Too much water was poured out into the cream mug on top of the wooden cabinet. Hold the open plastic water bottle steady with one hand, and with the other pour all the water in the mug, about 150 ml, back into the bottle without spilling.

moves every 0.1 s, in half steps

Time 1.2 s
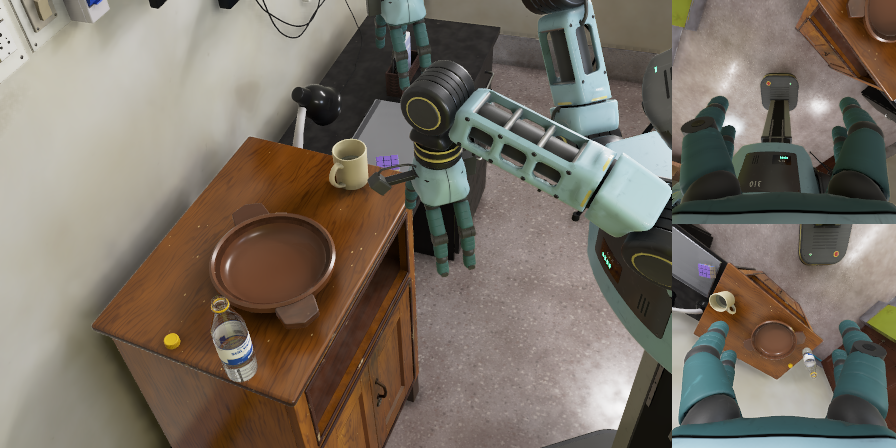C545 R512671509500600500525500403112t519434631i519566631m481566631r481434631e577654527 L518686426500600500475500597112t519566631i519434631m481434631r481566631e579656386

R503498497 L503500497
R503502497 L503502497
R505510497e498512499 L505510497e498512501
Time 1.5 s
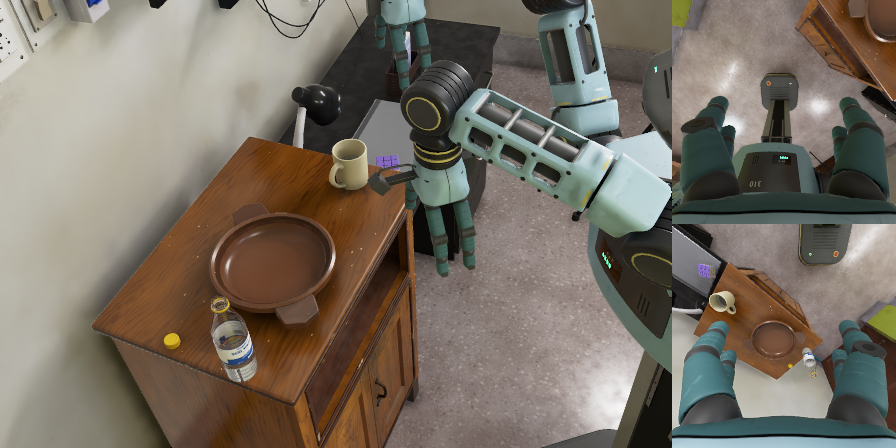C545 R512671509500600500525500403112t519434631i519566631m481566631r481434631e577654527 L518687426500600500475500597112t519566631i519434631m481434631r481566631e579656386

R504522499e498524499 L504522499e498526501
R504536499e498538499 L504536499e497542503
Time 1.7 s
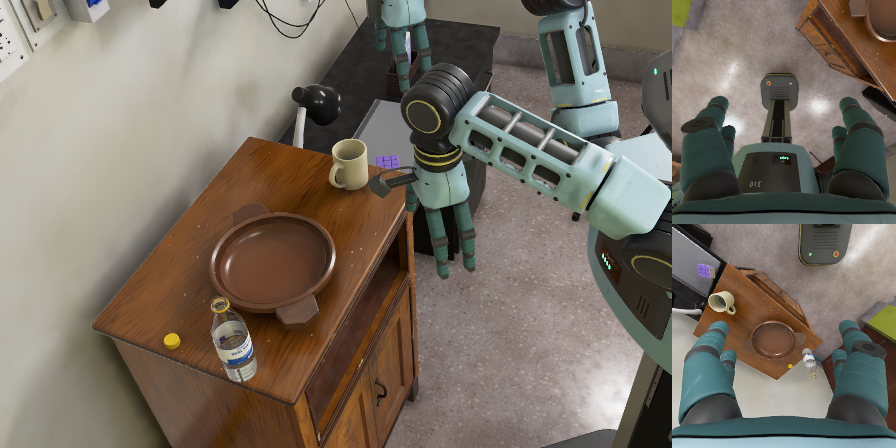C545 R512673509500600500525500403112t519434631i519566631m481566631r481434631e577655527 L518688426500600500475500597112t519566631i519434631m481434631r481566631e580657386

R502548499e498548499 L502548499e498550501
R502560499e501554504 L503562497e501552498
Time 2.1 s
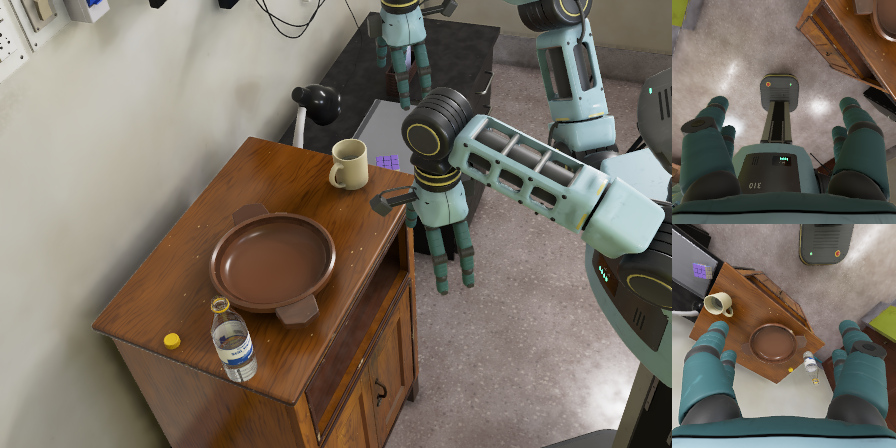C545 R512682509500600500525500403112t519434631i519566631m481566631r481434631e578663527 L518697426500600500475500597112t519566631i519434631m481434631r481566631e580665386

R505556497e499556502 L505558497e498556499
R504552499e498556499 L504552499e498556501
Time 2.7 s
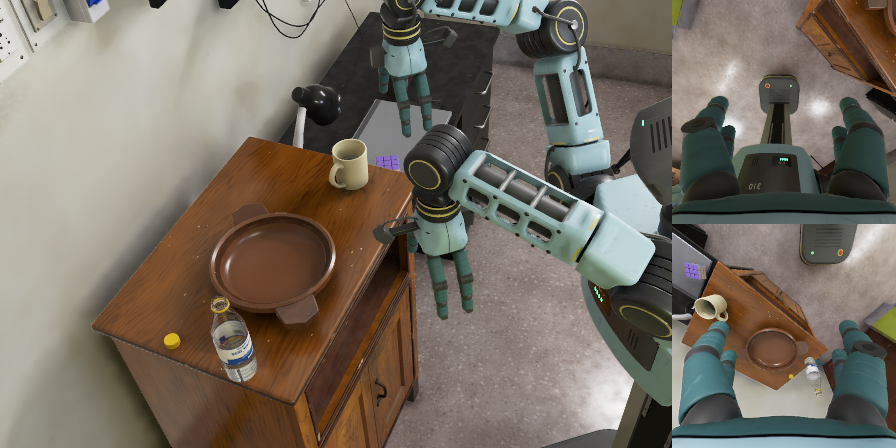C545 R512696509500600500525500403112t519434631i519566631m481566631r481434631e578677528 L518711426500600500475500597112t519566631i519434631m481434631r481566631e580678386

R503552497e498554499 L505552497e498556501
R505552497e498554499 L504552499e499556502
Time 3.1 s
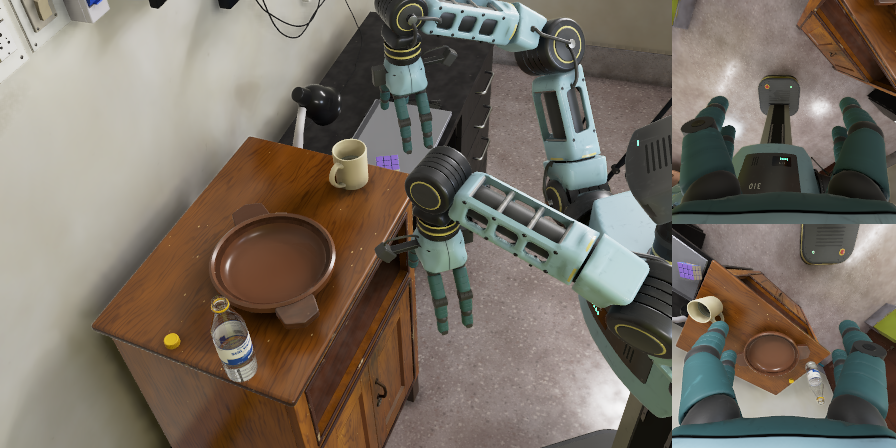C545 R513704509500600500525500403112t519434631i519566631m481566631r481434631e578686528 L518720426500600500475500597112t519566631i519434631m481434631r481566631e580687386

R502552499e498554499 L502554499e498556501
R503552497e498554499 L503552497e498556501
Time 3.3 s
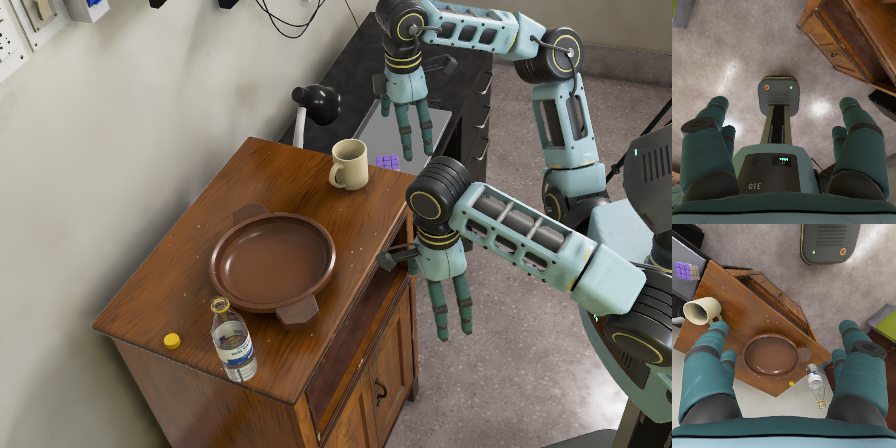C545 R513709509500600500525500403112t519434631i519566631m481566631r481434631e578690528 L518724426500600500475500597112t519566631i519434631m481434631r481566631e580692386

R503552497e498554499 L503552497e499556502
R503552497e498554499 L503552497e499556502
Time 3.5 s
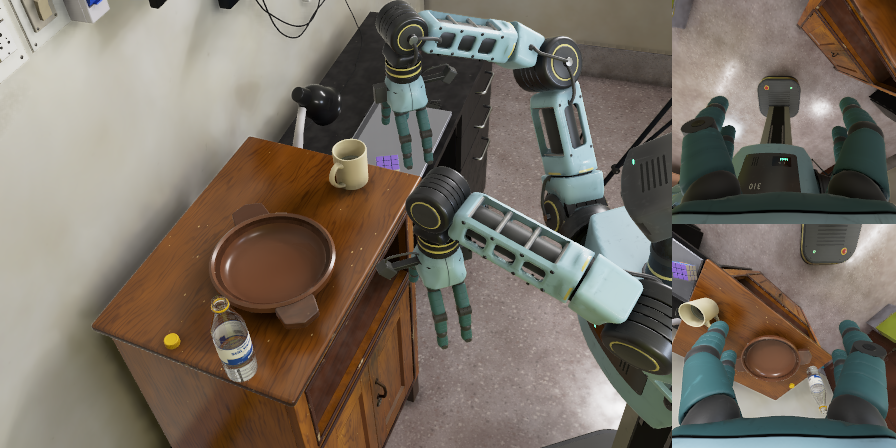C545 R512713509500600500525500403112t519434631i519566631m481566631r481434631e578695528 L518729426500600500475500597112t519566631i519434631m481434631r481566631e580696386

R502548499e497552497 L504550499e497556503
R502540499e494550492 L504540499e496558507
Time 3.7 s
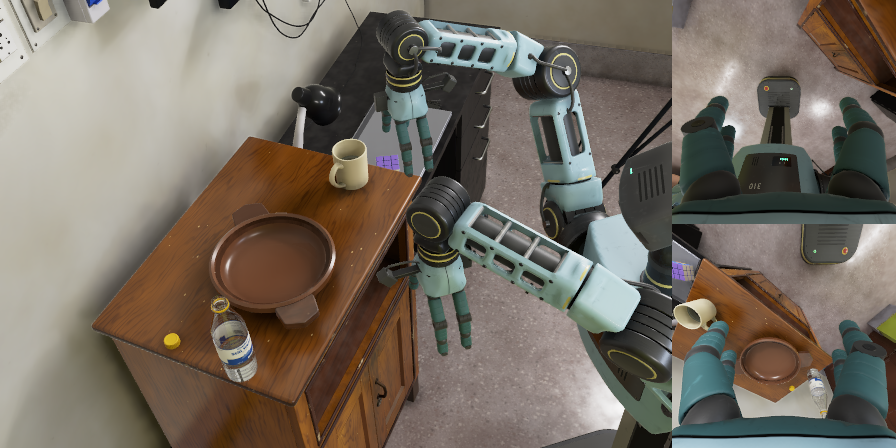C545 R512718509500600500525500403112t519434631i519566631m481566631r481434631e578699528 L518733426500600500475500597112t519566631i519434631m481434631r481566631e580700386

R502526499e496538493 L502528499e496544507
Le496526505
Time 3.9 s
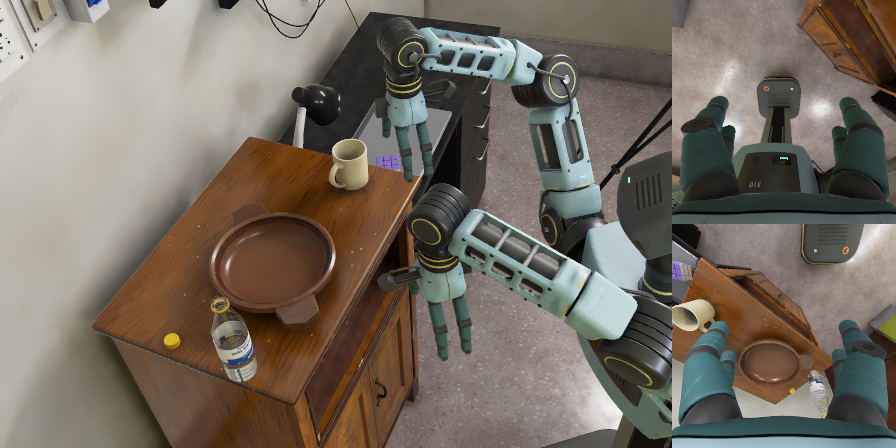C545 R512720509500600500525500403112t519434631i519566631m481566631r481434631e577703527 L518736426500600500475500597112t519566631i519434631m481434631r481566631e579705386

hold
R505502497
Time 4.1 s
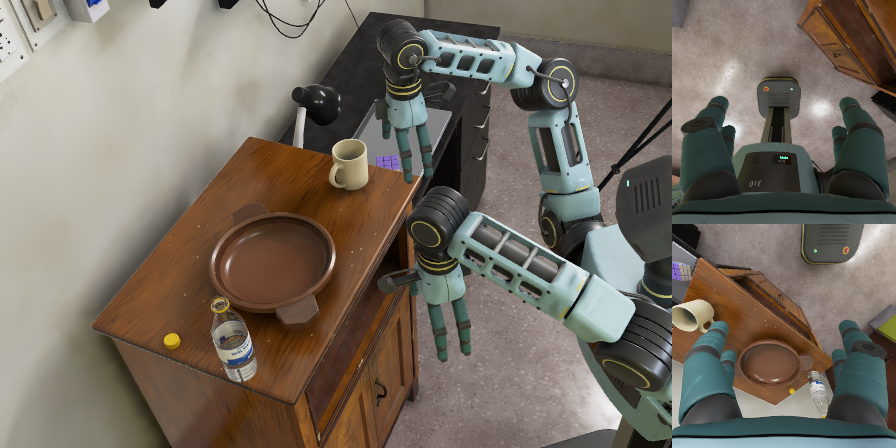C545 R512721509500600500525500403112t519434631i519566631m481566631r481434631e577703527 L518736426500600500475500597112t519566631i519434631m481434631r481566631e579706387

hold
hold
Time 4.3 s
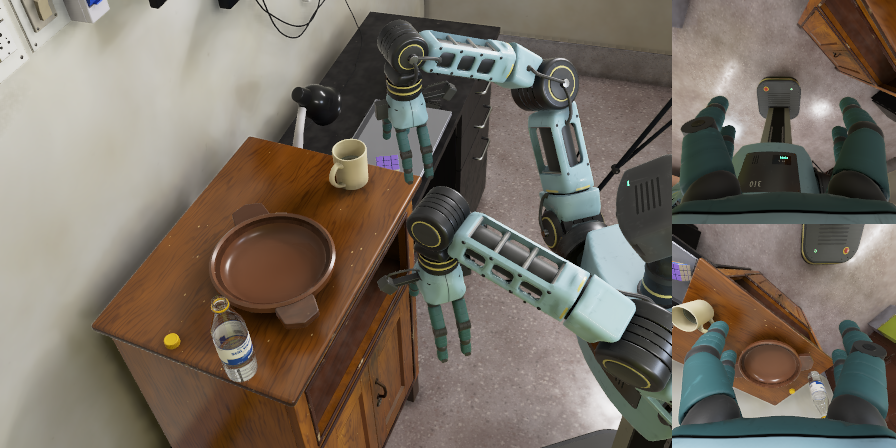C545 R513721509500600500525500403112t519434631i519566631m481566631r481434631e577703527 L518736426500600500475500597112t519566631i519434631m481434631r481566631e579706387

R502500499
Rt500502500i500498500m500498500r500502500 Lt500498500i500502500m500502500r500497500
R502500501499496502500t500504501i500494502m500494502r500506502 L499504502502498501500t500495500i500505500m500505500r500495500
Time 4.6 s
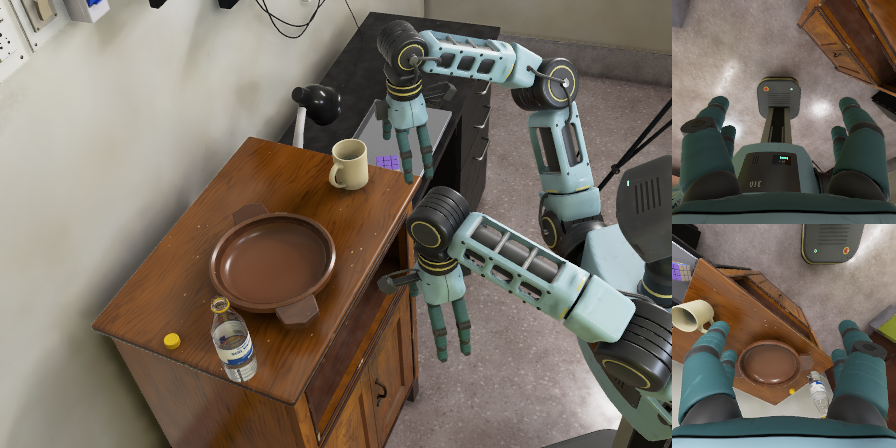C545 R512721509500600500525500403112t519435631i519565631m481565631r481435631e577703527 L518736426500600500475500597112t519565631i519435631m481435631r481564631e579706387

R503502503499492502500t500501500i500499500m500499500r500501500e496510513 L494508507506498502500t500495500i500505500m500505500r500495500
R502506509498484506500t500505501i500492502m500492502r500508502e495518526 L485514514511496505500t500495500i500505500m500505500r500495500e485510487
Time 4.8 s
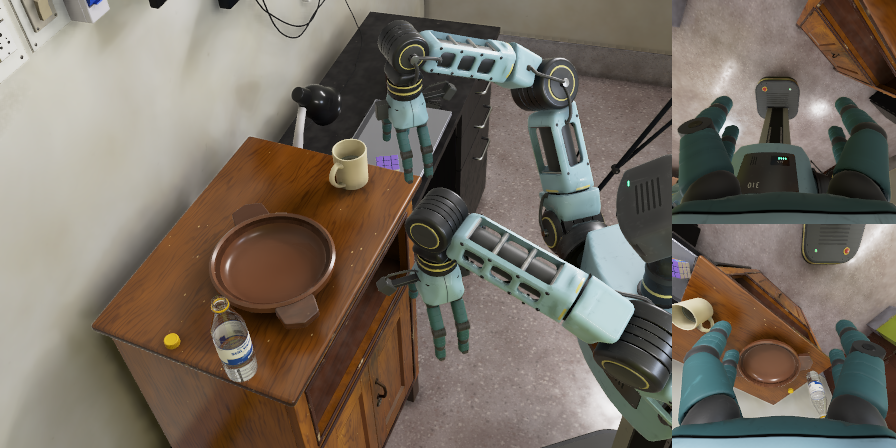C545 R513721509499600499527500404109t519437632i519563632m481563632r481437632e577704527 L517737427500600502474498597106t519561631i519439631m481439631r481561631e579706386

R500508513496476507500t500500499i500501499m500501499r500499499e497524532 L477520520515492506500t500495500i500505500m500505500r500495500e480514484
R501512519495468509500t500504501i500494502m500494502r500506502e499526537 L469526528521490506500t500496500i500504500m500504500r500496500e478514483
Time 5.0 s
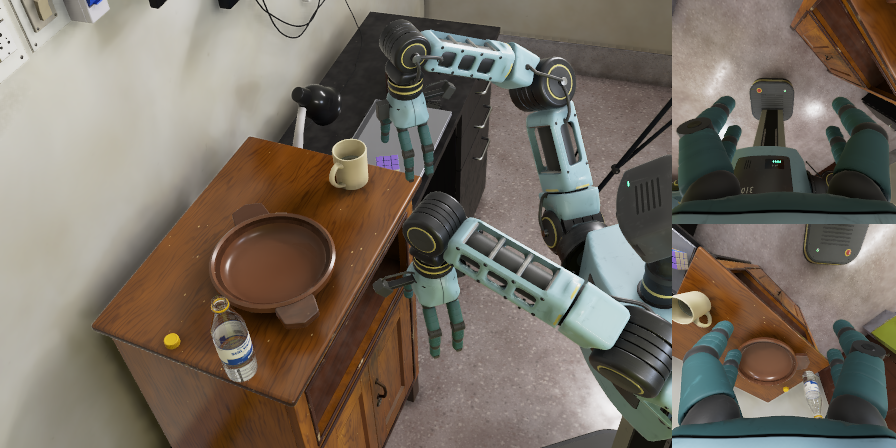C545 R512722511497600498534499406106t519439632i519560632m481560632r481440632e577706530 L515739429498600506472494596099t519558631i519442631m481442631r481558631e578707385

R501514523495462511500t500499499i500503498m500503498r500497498 L462530537527486508500t500495501i500507502m500507502r500493502e479514487
R500516527496456513500t500504501i500494501m500494501r500506501 L458532542531484509500t500499500i500501500m500501500r500499500
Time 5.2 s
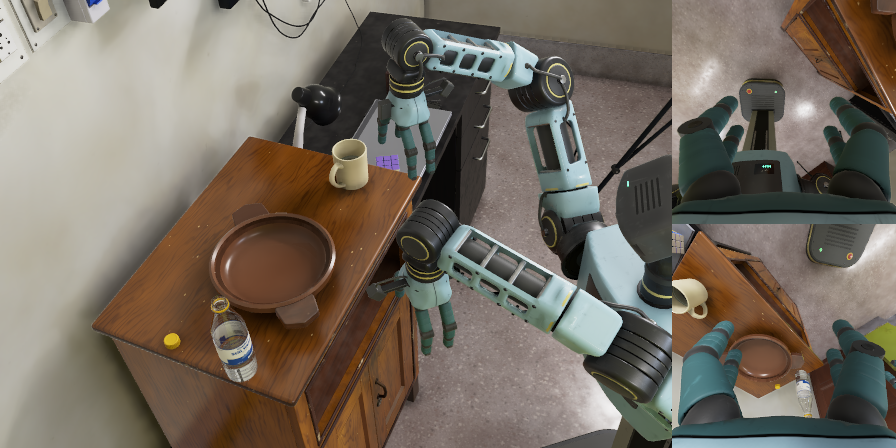C545 R512723513494600496544499410104t519439632i519560632m481560632r481440632e577708533 L512742432496599513469486594094t519555632i519445632m481445632r481555632e576708384

R500516529496454513500t500512502i500483503m500483503r500517503e512530539 L458532542531484509500t500496501i500506501m500506501r500494501
R499516531497454516500t500501500i500501500m500501500r500499500 L458530542531482507500t500491501i500513501m500513501r500487501
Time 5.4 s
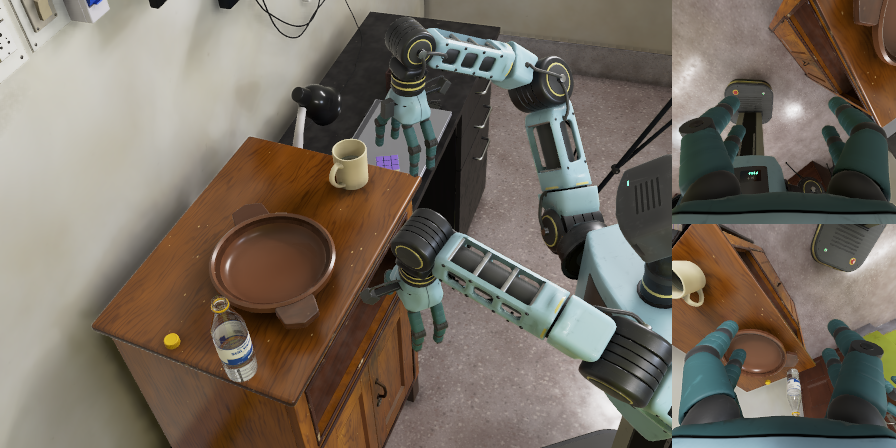C545 R512725515491599494556500417089t519446633i519551634m481551634r481449634e578711537 L508744436493597521465478591090t519553632i519447632m481447632r481553632e574709383

R501518534497454516500t500495499i500507498m500507498r500493498 L458528542532482505500t500501499i500498499m500498499r500502499
R501518534497454516500t500493498e512536537 L461526541532482505500
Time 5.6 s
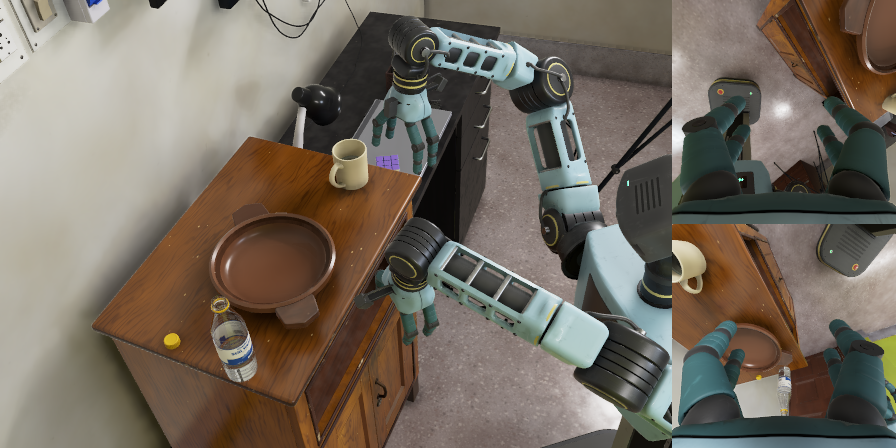C545 R511726518487599491566502425101t519441632i519558633m481558633r481442633e579713540 L504747440490595529461469587086t519552632i519450632m481450632r481550632e572711382

R500518535499454516500i500505498m500505498r500495498e514532531 L461522541532480505500t500506499
R500516535501454517500e522524525 L463520539532480505500
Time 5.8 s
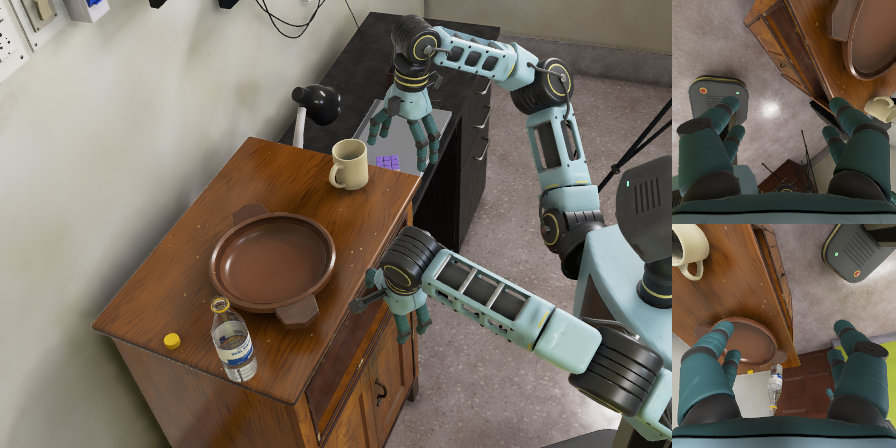C545 R511728521484598489575505434105t519440631i519561632m481561632r481439632e580716543 L501749444487592537457462581094t519556631i519445631m481445631r481555631e571712382

R500516535501454517500t500499500e527520521 L464518537532480503500
R499518537501454517500e525522522 L465518535532480503500
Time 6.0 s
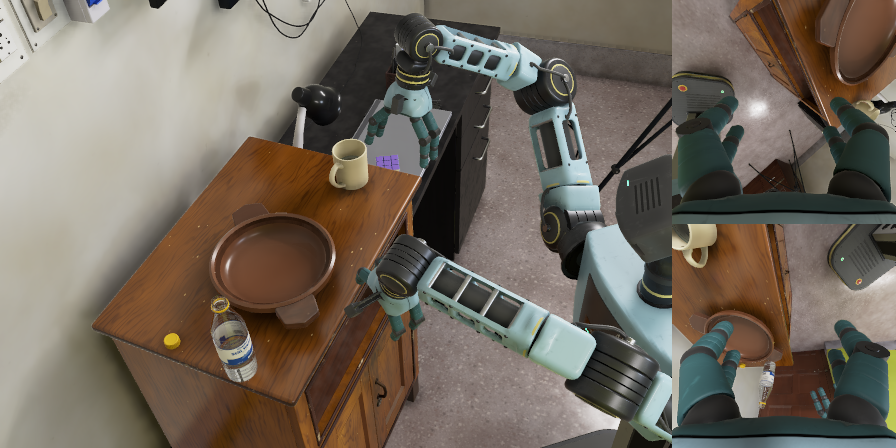C545 R511729524481597487583509445106t519439631i519561631m481561631r481439631e583718545 L497750447484588544453454575096t519556631i519444631m481444631r481556631e570713381

R499518537503454520500e525522520 L465516534533480501500
R501518540503456520500e520530523 L466514532533478501500
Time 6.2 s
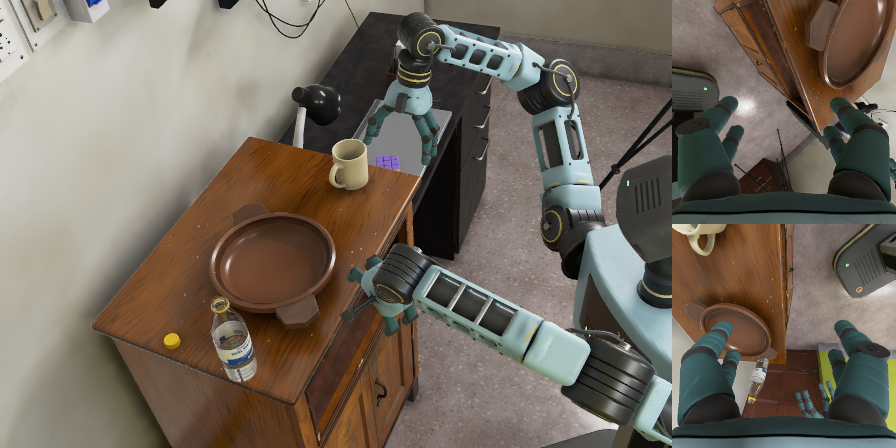C545 R510731527477596484589514456106t519439631i519561631m481561631r481439631e585720547 L494751450482584551449448568096t519556631i519444631m481444631r481556631e568715380

R500518542505456520500e515538527 L466512530531478501500
R500518542505456520500e508544529 L469508528532478499500
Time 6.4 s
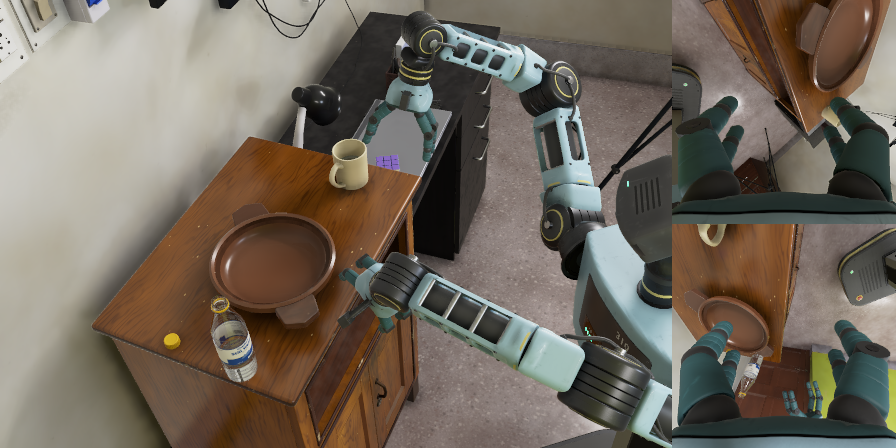C545 R510733531474595482593519468106t519439631i519561631m481561631r481439631e586723549 L491752453478579557444442560096t519556631i519444631m481444631r481556631e567716379

R498518541506456521500e512538524 L469508526532478499500
R498520541506456521500e512538522 L470508524530478498500
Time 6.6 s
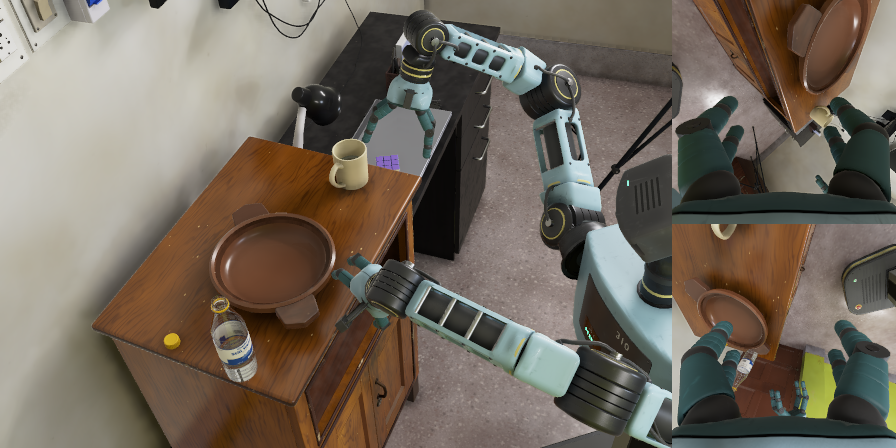C545 R509734535471593480595525480106t519439631i519561631m481561631r481439631e587727551 L488753455475574562441438551096t519556631i519444631m481444631r481556631e566718378

R500518542508458521500 L469506522530478498500
R500520544508458523500 L470506518530478496500
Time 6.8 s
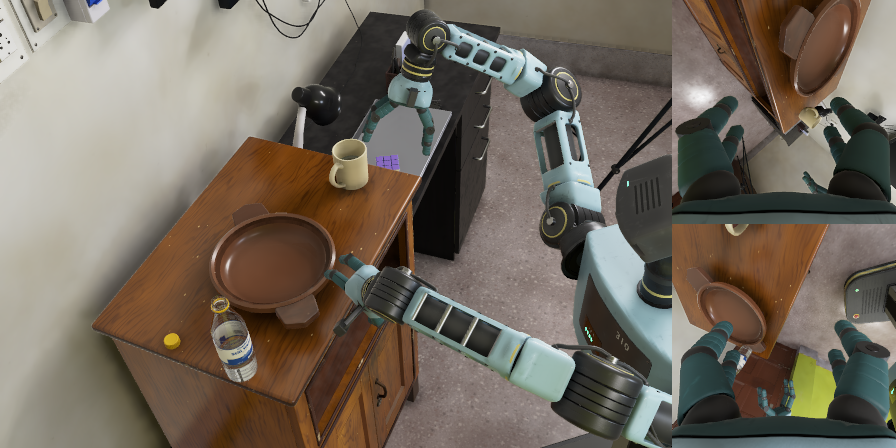C545 R509736538468592478595531492106t519439631i519561631m481561631r481439631e588730553 L485754457472569566437434542096t519556631i519444631m481444631r481556631e565719377

R500520544510458524500e513538519 L470506518530478496500
R499520546510458524500e514532515 L470506516530478496500
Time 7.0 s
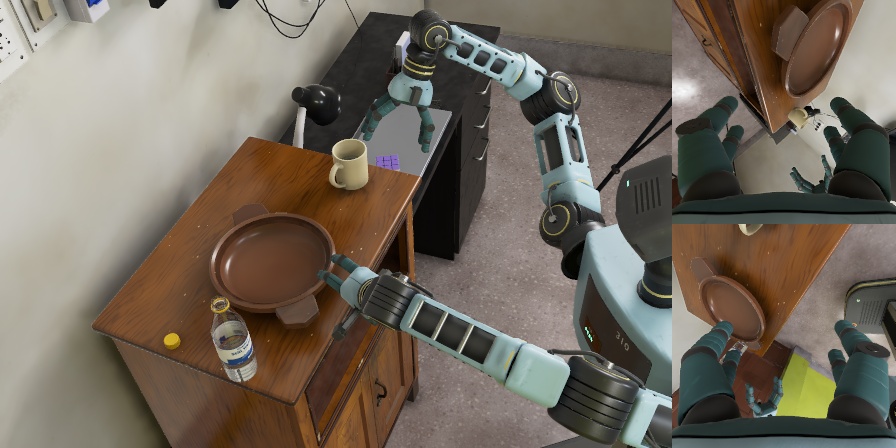C545 R509738542464590475592538505106t519439631i519561631m481561631r481439631e589734555 L483754459468564570434432532096t519556631i519444631m481444631r481556631e564720376

R500518544510458524500 L471504512530478496500
R502518544512458524500 L472502510530478496500
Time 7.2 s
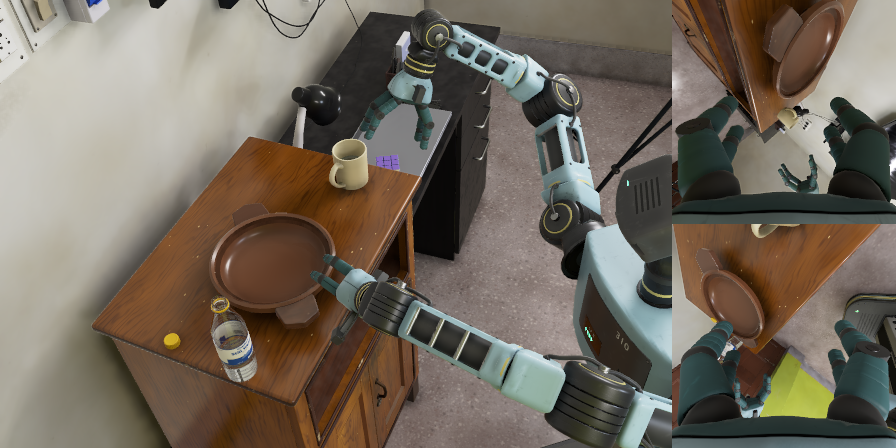C545 R508739546461588473588544517106t519439631i519561631m481561631r481439631e590736556 L480754460465558573432430522096t519556631i519444631m481444631r481556631e562722376

R500520544512460524500 L471502508529478494500
R499522546514460525500 L471502508529478494500
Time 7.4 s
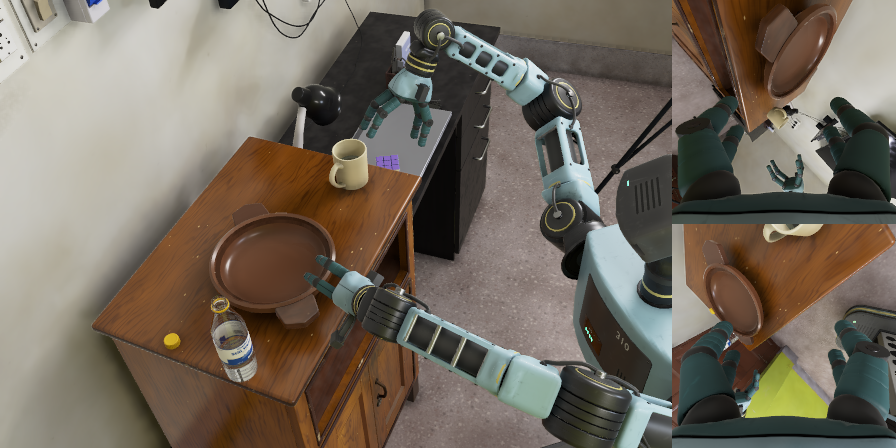C545 R508741549458586471582549528106t519439631i519561631m481561631r481439631e591740558 L477754461461553576429430512096t519556631i519444631m481444631r481556631e561723375

R499522546514460525500 L472504504529478494500
R499520546514460525500 L472504502529476494500
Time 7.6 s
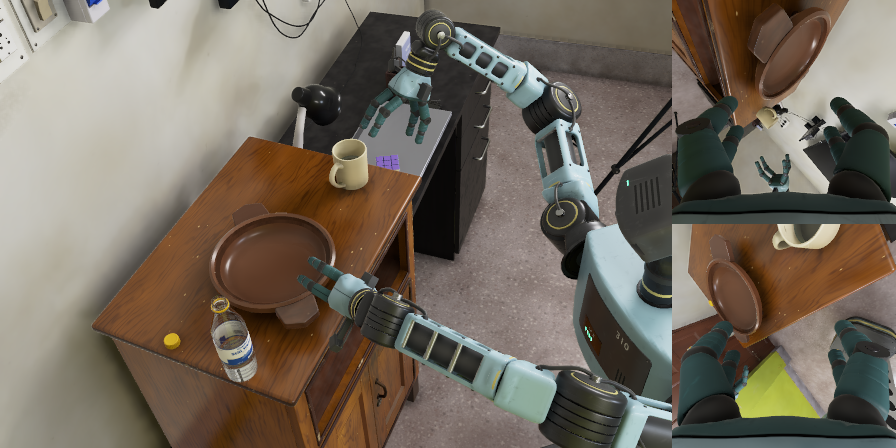C545 R508743553456584469575554539106t519439631i519561631m481561631r481439631e591743559 L474755462457547577428431502096t519556631i519444631m481444631r481556631e560725374

R499520546515462525500 L473504500529476494500
R499522546515462527500 L473502498529476494500
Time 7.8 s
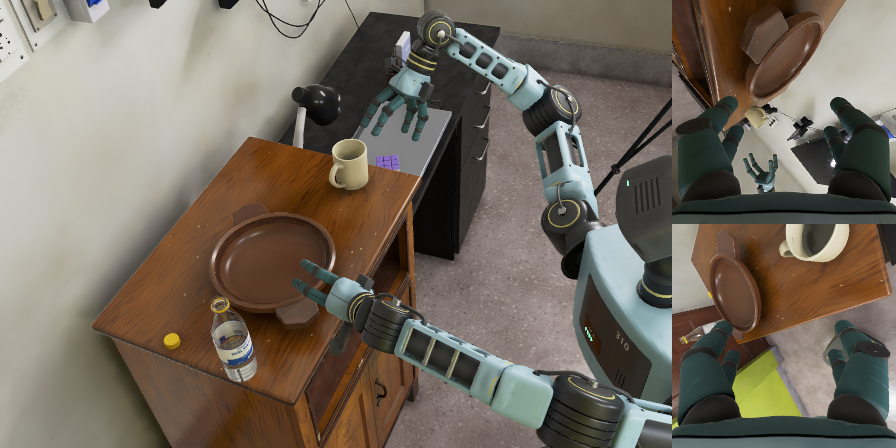C545 R507745557453582467566557549106t519439631i519561631m481561631r481439631e592745559 L472755462453542578426433491096t519556631i519444631m481444631r481556631e560726373

R499522546517464528500 L473504494529478494500
R498522543517464528500 L473504492529478494500
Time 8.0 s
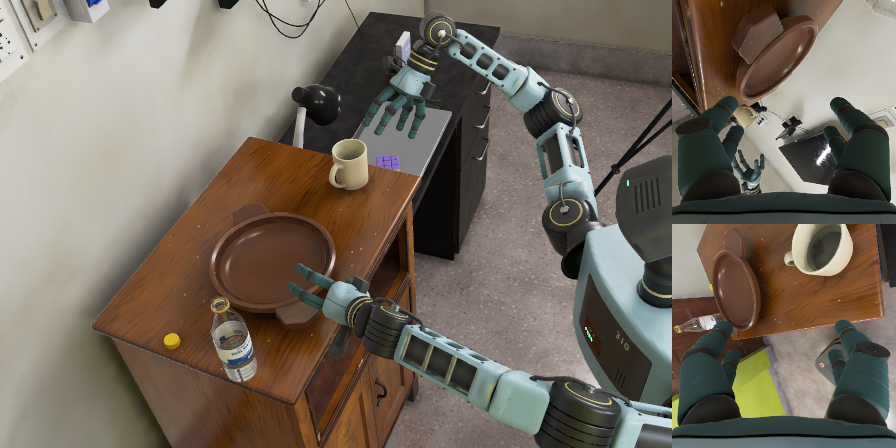C545 R507747561450580466555560558106t519439631i519561631m481561631r481439631e593747560 L469755462448536578426435481096t519556631i519444631m481444631r481556631e559728372

R498522543517464528500 L474506490528478491500
R498524543517464528500 L474506490528476491500
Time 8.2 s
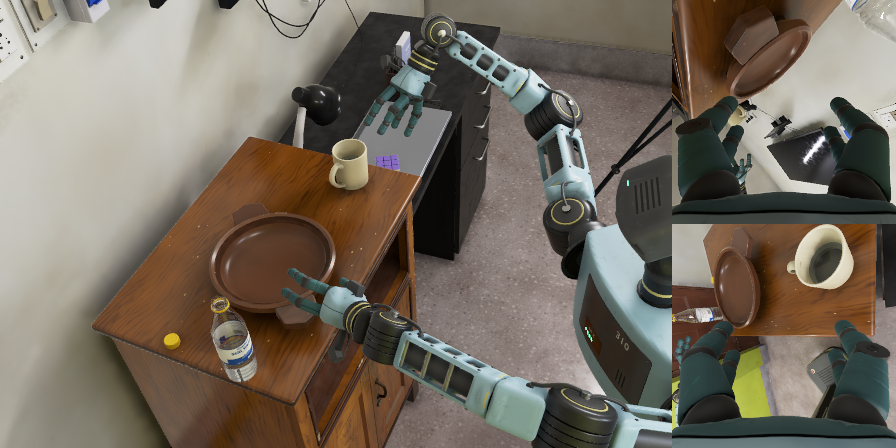C545 R506748565447577464544561566106t519439631i519561631m481561631r481439631e593749560 L467756461444532577426439471096t519556631i519444631m481444631r481556631e558730371

R500524544518464530500 L474506488528476491500
R498524543518466530500 L475506486527476493500
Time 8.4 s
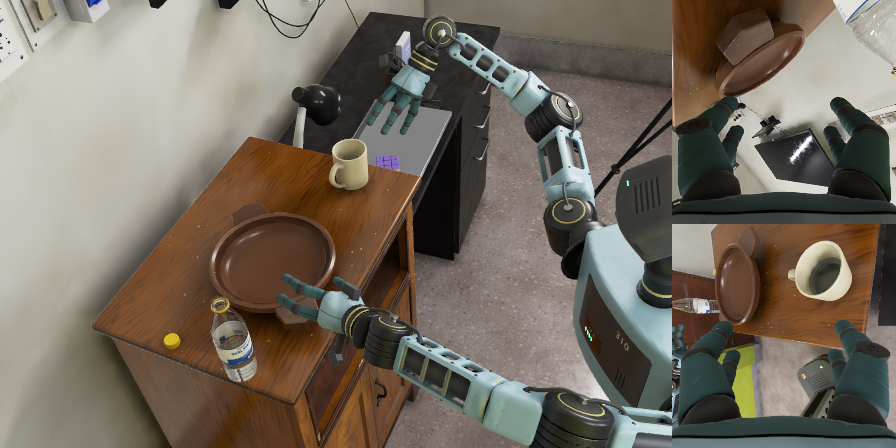C545 R506751568445574462532561573106t519439631i519561631m481561631r481439631e593751560 L464756460440527575427443462096t519556631i519444631m481444631r481556631e557732371

R498524541520466531500 L476508483528478491500
R497526539520468531500 L475508480528478491500
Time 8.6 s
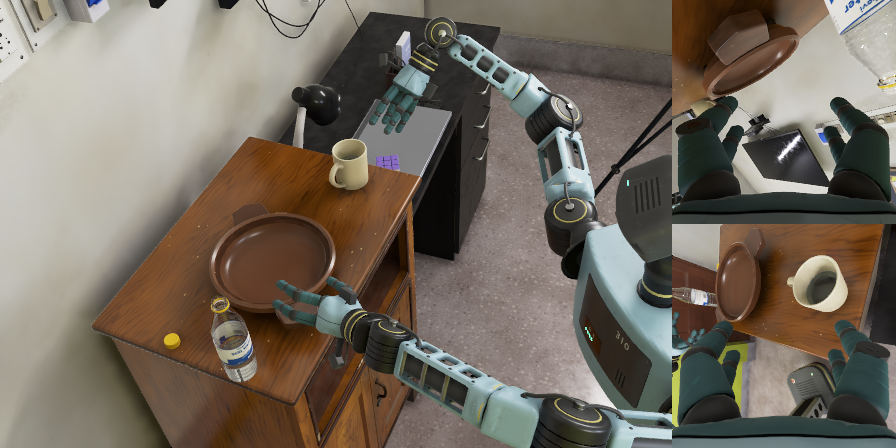C545 R505753572442571460519559578106t519439631i519561631m481561631r481439631e594753561 L462757459436523573428448453096t519556631i519444631m481444631r481556631e556734370

R497526539522468531500 L475510478528476491500
R497526539522468531500 L478510477527476493500
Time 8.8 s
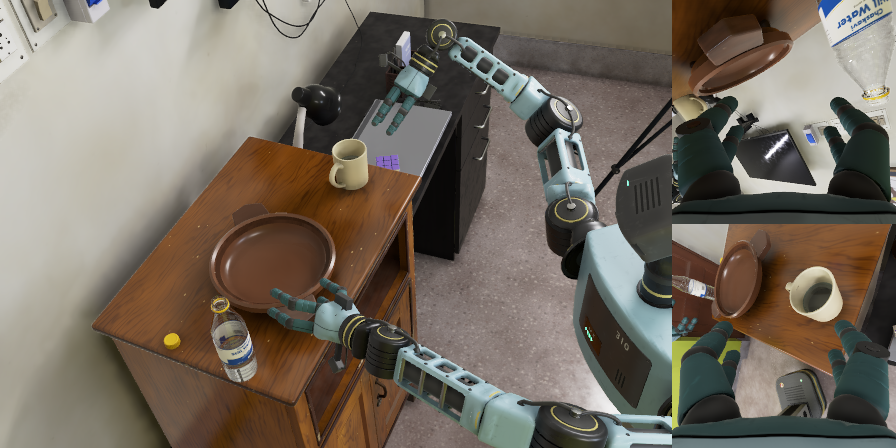C545 R505755575440568459506556583106t519439631i519561631m481561631r481439631e594754561 L459758457431519570430454445096t519556631i519444631m481444631r481556631e555736369

R498526537522468531500 L480512475527476493500
R496528534522470531500 L479512473528476491500
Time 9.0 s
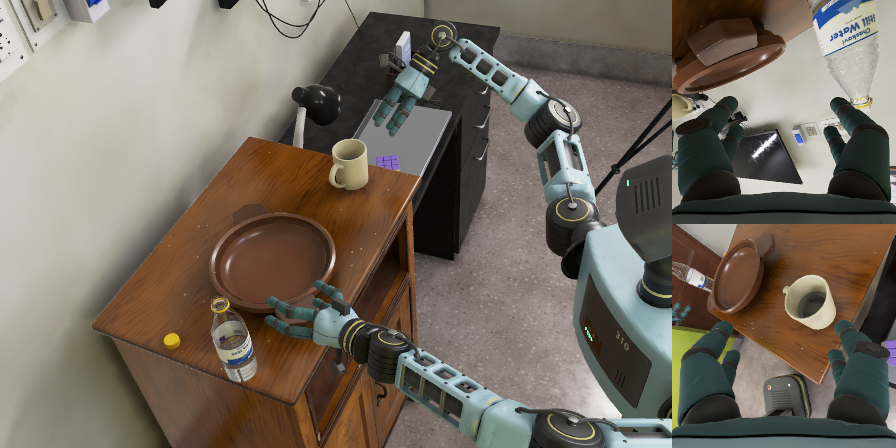C545 R504757578438565457494551586106t519439631i519561631m481561631r481439631e594756561 L458759455427515567434460437096t519556631i519444631m481444631r481556631e554739368

R495530532522472531500 L479514471528476491500e487548486
R495530532524472532500 L480514469528476491500e487552486
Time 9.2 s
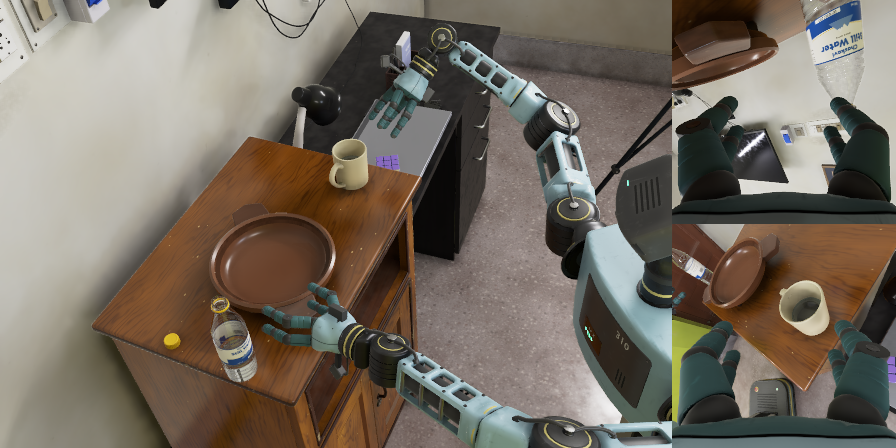C545 R503760581435562456482544588106t519439631i519561631m481561631r481439631e593757561 L455760453423512563437467429096t519556631i519444631m481444631r481556631e553742366

R495530530524472532500 L482518468527476493500e489550486
R494532527523472534500 L483518466527476493500e491550487
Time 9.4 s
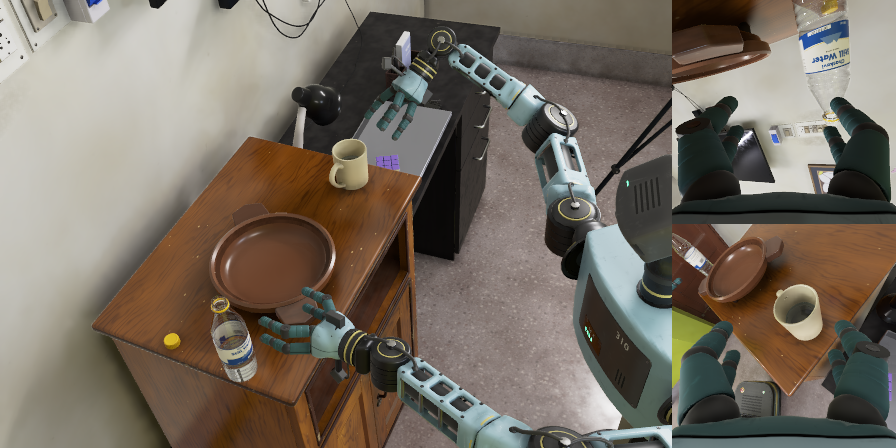C545 R503762584433559454471536589106t519439631i519561631m481561631r481439631e592758561 L454761450419509558442474423096t519556631i519444631m481444631r481556631e553746365

R493534525523474534500 L485518464527476493500e490550491
R492536521525474535500 L486520463527474493500
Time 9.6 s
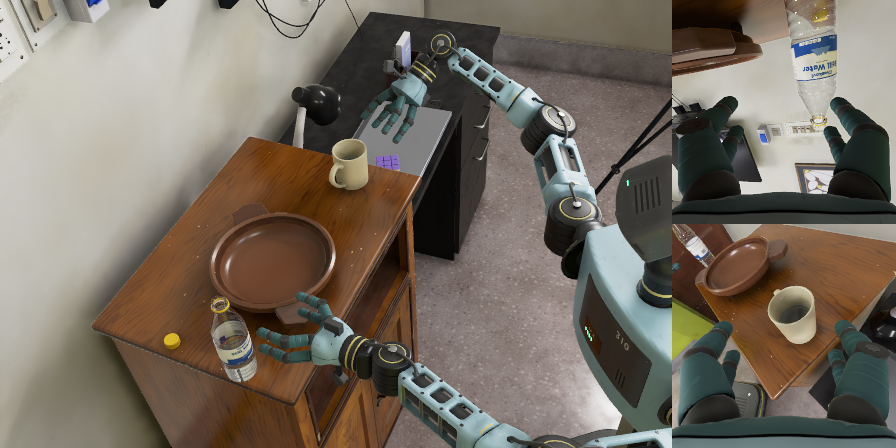C545 R502765586431555453461527588106t519439631i519561631m481561631r481439631e592760561 L452763448416507553447481418096t519556631i519444631m481444631r481556631e552750364

R491538516525476535500e491526502 L486522463527474493500e497536495
R493538510524478532500 L490520464525476493500e498542493
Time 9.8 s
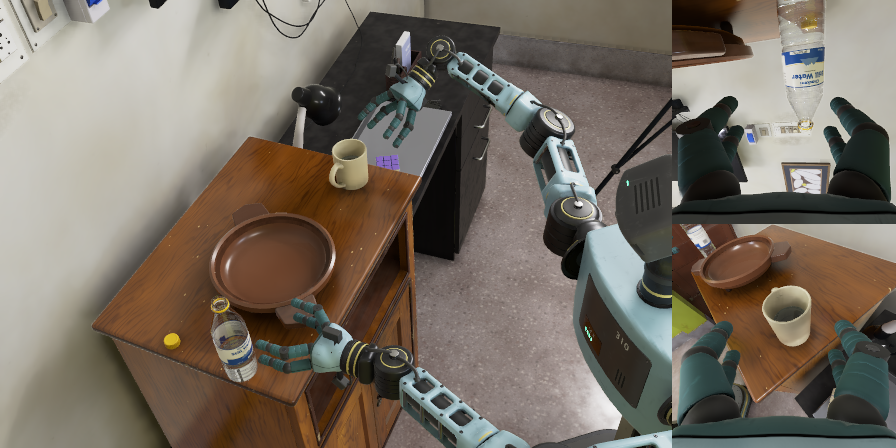C545 R501768587429552452453517587106t519439631i519561631m481561631r481439631e591762561 L451765444412505547453489413096t519556631i519444631m481444631r481556631e552753363

R492536506521482527500 L491518466521480494500
R493532502519486522500 L496516472516484494500
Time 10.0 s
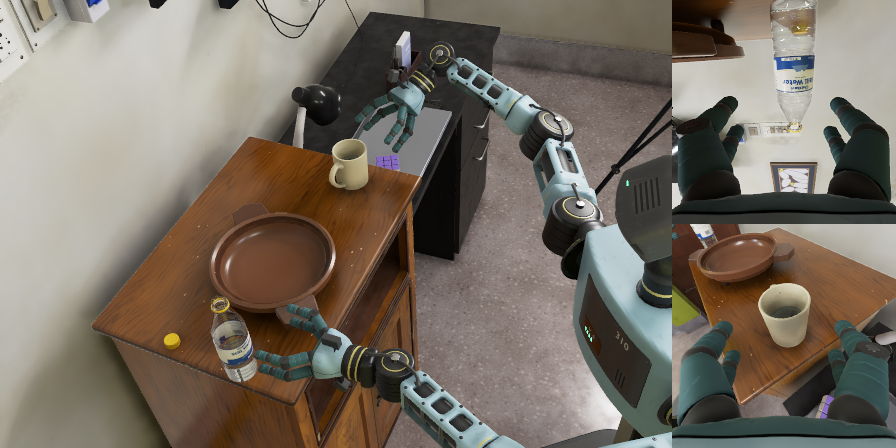C545 R500771588428549451448508585106t519439631i519561631m481561631r481439631e591764561 L450766442410504542457495410096t519556631i519444631m481444631r481556631e551757362

R494528498514488517500 L496512478513486498500
R497518497509492511500 L500508485509490498500
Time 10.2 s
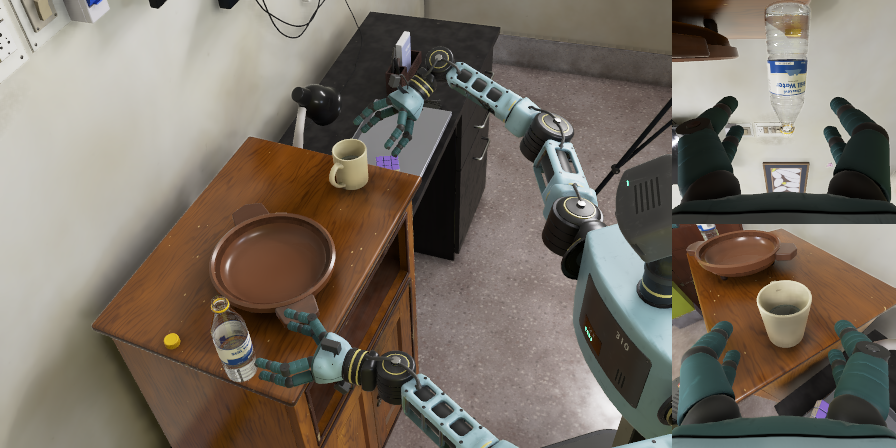C545 R499774588427548450445502583106t519439631i519561631m481561631r481439631e591765561 L449768440408503539461499408096t519556631i519444631m481444631r481556631e551759361

hold
hold
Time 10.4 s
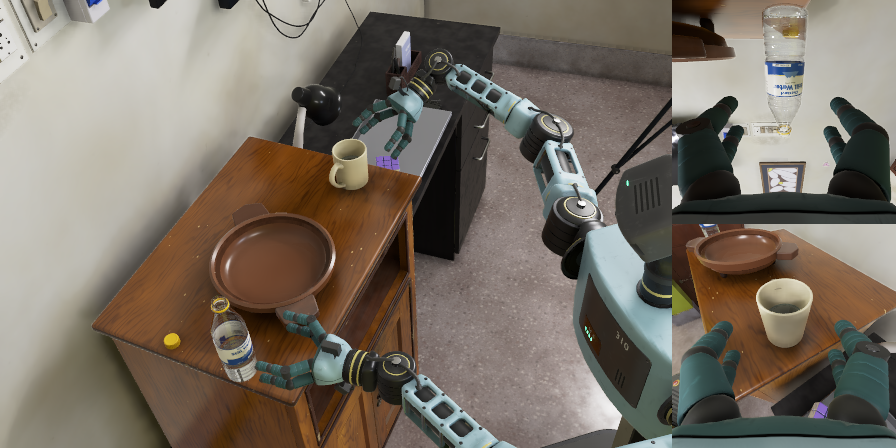C545 R499775588427547450444500583106t519439631i519561631m481561631r481439631e591765561 L449768439407503538462500407096t519556631i519444631m481444631r481556631e551760362

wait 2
L502498499
hold
R505498497 L504496499
R505496497 L505496497
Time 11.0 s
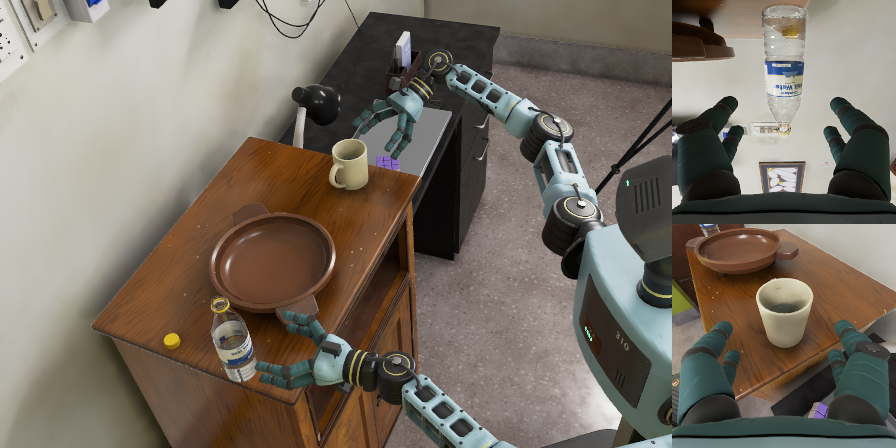C545 R499775588427547450444500583106t519439631i519561631m481561631r481439631e591765561 L449768439407503538462500407096t519556631i519444631m481444631r481556631e551760362

hold
hold
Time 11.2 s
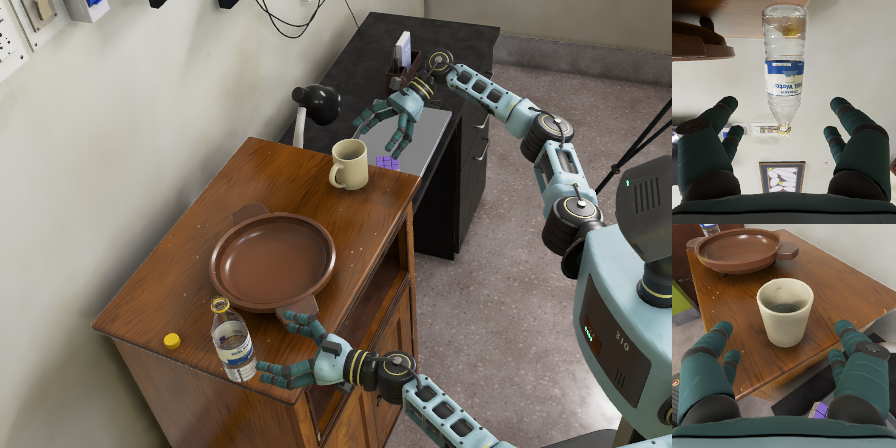C545 R499774588427547450444500583106t519439631i519561631m481561631r481439631e592765561 L449768439407503538462500407096t519556631i519444631m481444631r481556631e551760361

R503498497
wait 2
R493504494t500504500i500496500m500496500r500504500 L493498504t500492500i500508500m500508500r500492500
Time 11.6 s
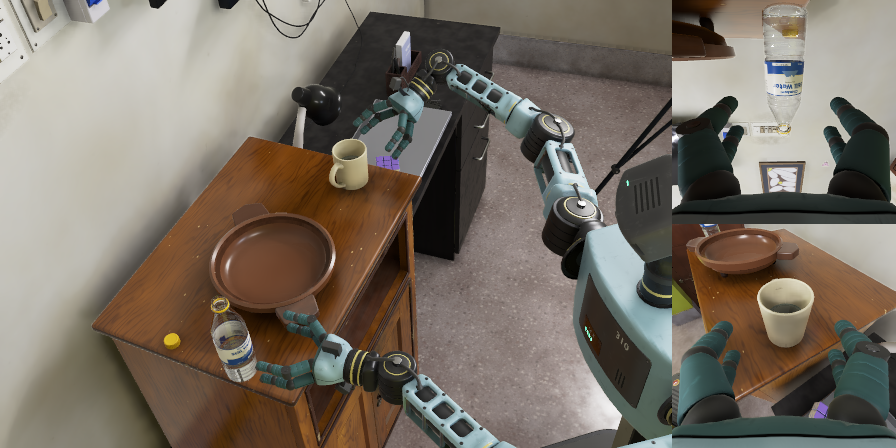C545 R499774588427547450444500583106t519439631i519561631m481561631r481439631e592765561 L449768439407503538462500407096t519556631i519444631m481444631r481556631e551760361

R485512487 L481500509t500497501i500505501m500505501r500495501
R469522478t500504500i500496500m500496500r500504500 L462502516t500489501i500518501m500518501r500482501
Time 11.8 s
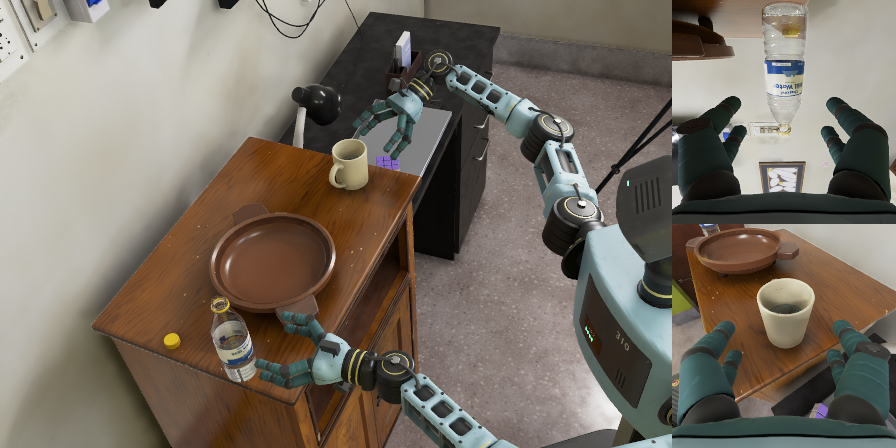C545 R498775587427547450443500583100t519442631i519558632m481558632r481442632e591765561 L448768440407503538462500407087t519552632i519448631m481448631r481551631e551760363

R458528473t500504500i500496500m500496500r500504500 L450504521t500496500i500504500m500504500r500496500
R451532467t500504500i500496500m500496500r500504500 L443502525t500498499i500502499m500502499r500498499
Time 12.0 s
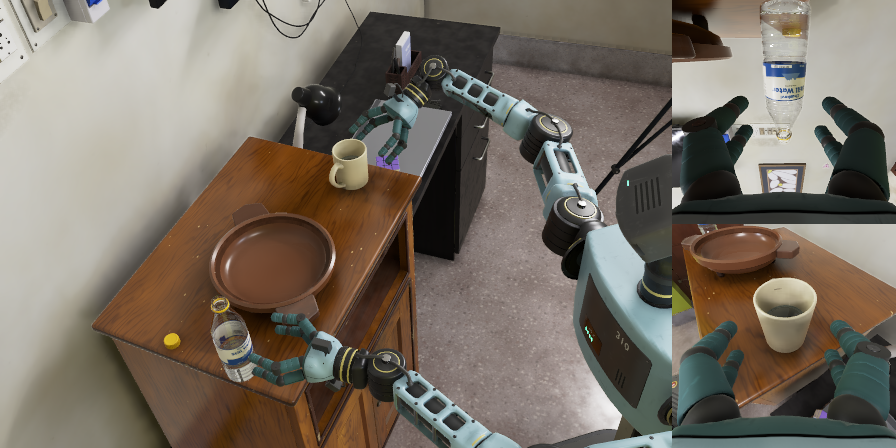C545 R495778585427547450444500583096t519444631i519556632m481556632r481444632e591765561 L444768442407503538462500407074t519547632i519456632m481456632r481544632e550761368

R450532464i500496501m500496501r500504501 L441502524i500500499m500500499r500500499
R456528466t500510501i500484501m500484501r500516501 L445500523t500491500i500516499m500516499r500484499
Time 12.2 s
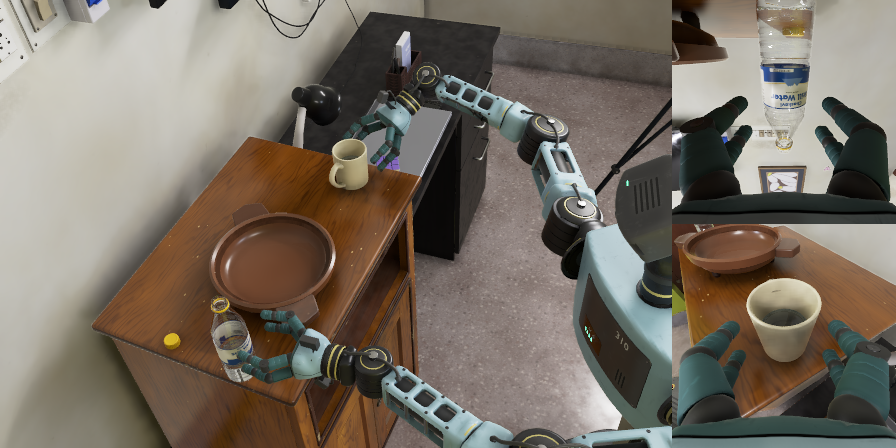C545 R490781582427547450443500582091t519446631i519554632m481554632r481446632e589766561 L438768444407503538462500407077t519548631i519455631m481455631r481545631e549762375

R463524470t500503500i500496500m500496500r500504500 L453500519t500498500i500500499m500500499r500500499
R471518477t500509500i500487500m500487500r500513500 L464500515i500496500m500496500r500504500
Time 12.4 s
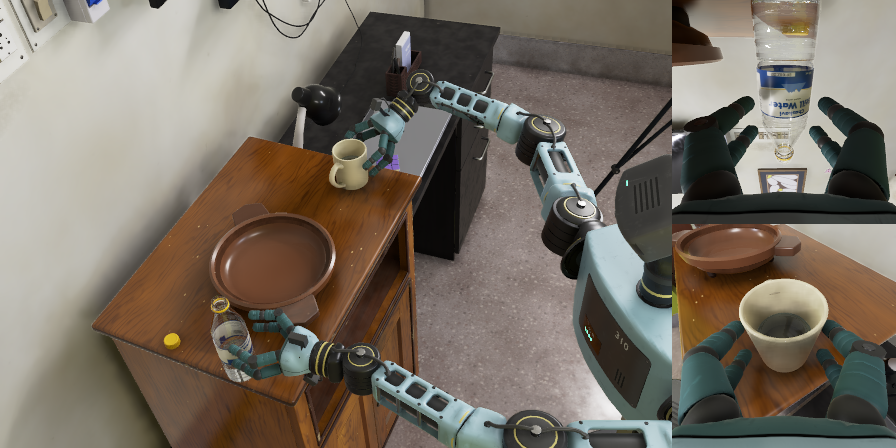C545 R487783580427547450444500583078t519452632i519546632m481546632r481454632e588766561 L434768446408503538462500407064t519543632i519462631m481462631r481538631e549763383

R478514481t500495499i500507499m500507499r500493499 L476500510
Ri500508499m500508499r500492499
